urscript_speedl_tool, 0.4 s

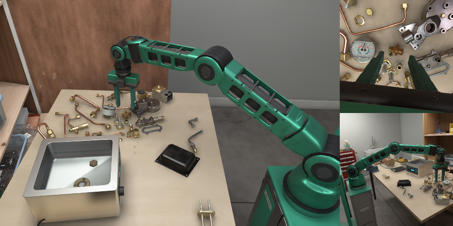R -174 756 1015, 0 100 0, 98 0 -21, 60. Camera 830, 3 62 79, 100 -4 0

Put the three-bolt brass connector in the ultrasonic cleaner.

speedl(in_tool([0.004, 0.001, 0.027, 0.00, 0.00, 0.00]), a=5)
rq_move(136)
